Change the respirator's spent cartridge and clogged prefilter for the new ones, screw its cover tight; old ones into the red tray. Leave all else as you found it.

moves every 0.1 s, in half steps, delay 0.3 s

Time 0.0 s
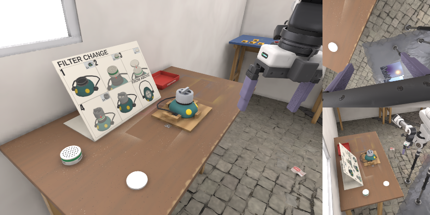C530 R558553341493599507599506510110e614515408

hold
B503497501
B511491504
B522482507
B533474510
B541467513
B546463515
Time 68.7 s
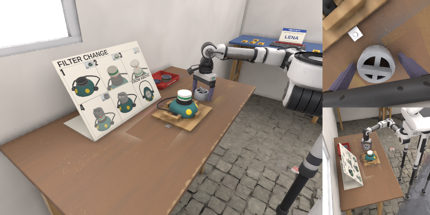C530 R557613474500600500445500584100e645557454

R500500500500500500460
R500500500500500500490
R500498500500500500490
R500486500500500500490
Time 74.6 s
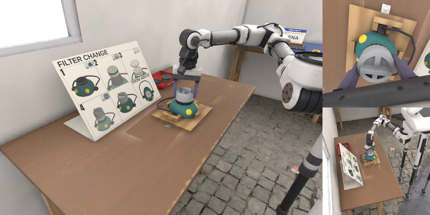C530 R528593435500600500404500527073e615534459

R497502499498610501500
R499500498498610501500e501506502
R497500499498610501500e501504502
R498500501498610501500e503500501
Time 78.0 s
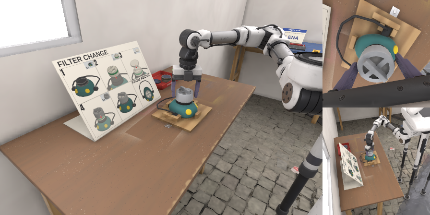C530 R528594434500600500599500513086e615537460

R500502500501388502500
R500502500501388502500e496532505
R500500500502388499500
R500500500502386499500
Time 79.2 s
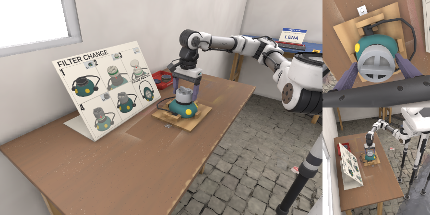C530 R528594434500600500418500558086e613549462

R500500500500418500500
R500500500500452500500
R500500500500482500500
R500500500
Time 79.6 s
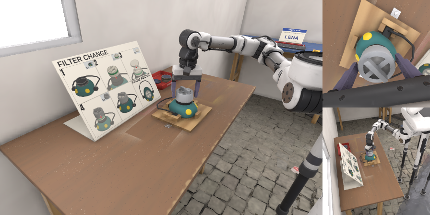C530 R528594434500600500401500485086e612549462

R500500500500500500460
R500500500500500500460
R500500500500500500460
hold
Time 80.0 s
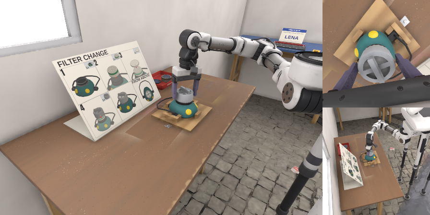C530 R528594434500600500407500464086e612550463

R500500500500500500460
R500500500500500500490
R500500500500506500490
R500500500500532500490
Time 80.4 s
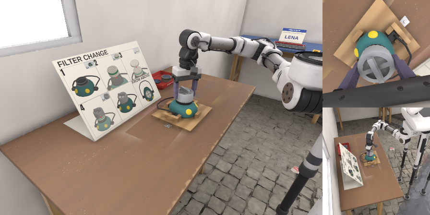C530 R528594434500600500407500464072e612550463

R500500500500564500500
R500500500500592500500
R500500500500608500500
R500500500498614501500
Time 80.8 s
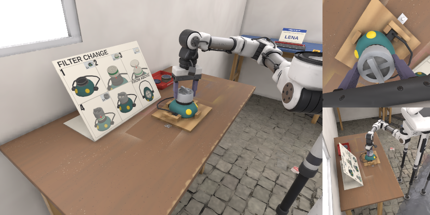C530 R528594434500600500402500478072e612550463

R500500500498616501500
R500500500498616501500
R499500498500616500500
R499502498500616500500
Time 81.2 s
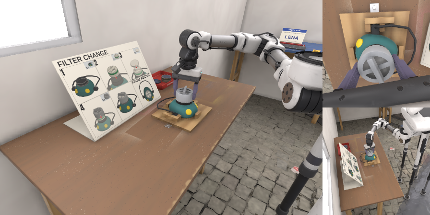C530 R528594435500600500414500551072e613545462

R499502498498616501500
R500500500498618501500
R499500498498618501500
R499502498498616501500
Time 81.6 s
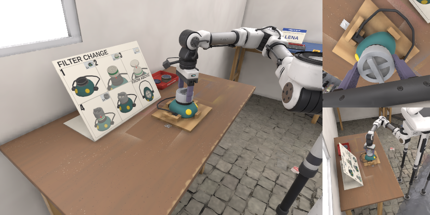C530 R528594434500600501479499598072e614538461

R499502498498616501500
R500502500498616501500e502500499
R500502500498616501500e504508502
R500502500498616501500e503502501
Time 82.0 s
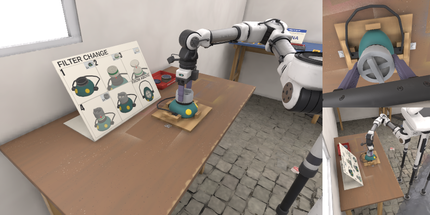C530 R528594434501600501558499582072e615530458

R500502500498614501500e503504501
R500502500499604503500e503506501
R498502501498586501500
R498502501498552501500
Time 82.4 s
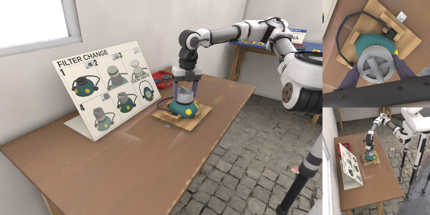C530 R528594434501600500599499513072e615529458

hold
hold
hold
R500502500501500502515
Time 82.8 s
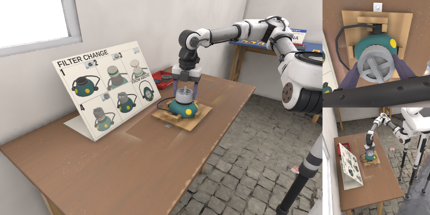C530 R528594434501600500593499463072e615528457

hold
hold
hold
hold
hold
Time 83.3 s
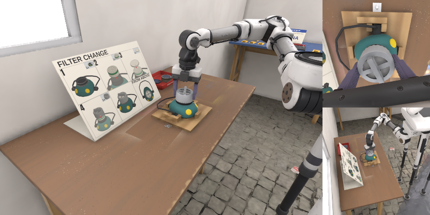C530 R528594434501600500593499463074e615527457

R500498500500482500500
R500498500500452500500
R498500501500420500500
R500500500500400500500
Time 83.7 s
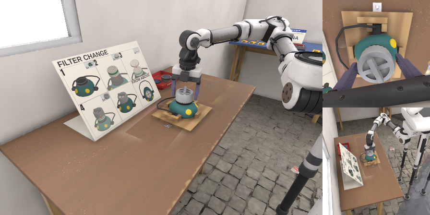C530 R528594434500600500593500464087e615528457

R500500500501388502500
R500500500501384502500
R500502500500384500500
R500500500502384499500
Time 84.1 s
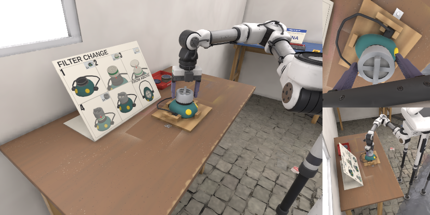C530 R528594434500600500598500521087e615532459

R500500500503384501500e496536508
R500500500501384502500
R500500500500386500500
R500500500500386500500
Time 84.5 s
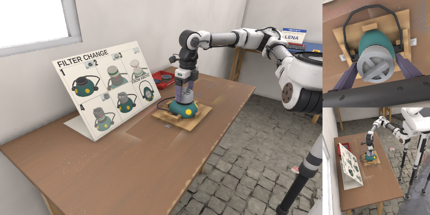C530 R528594435500600500550500586087e614539461

R500500500500384500500
R500500500502384499500
R500500500503384501500
R500502500501384502500e500502500
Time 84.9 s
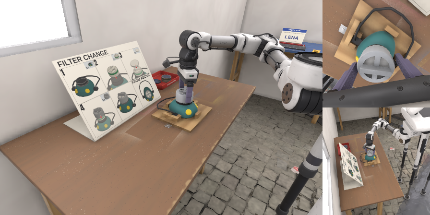C530 R528594434500600500471500596087e613545462

R500502500500384500500e504492499
R500500500500384500500
R500500500500392500500
R500500500500404500500
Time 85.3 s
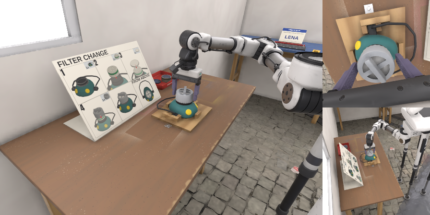C530 R528594434500600500410500544087e613549462

R500500500502432499500e503492501
R500500500500466500500
hold
R500500500500500500500
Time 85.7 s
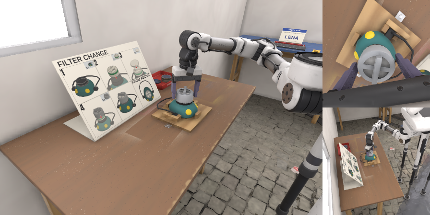C530 R528594434500600500404500473087e612551463

R500500500500502500460
R500500500500500500460
R500500500500500500460
hold
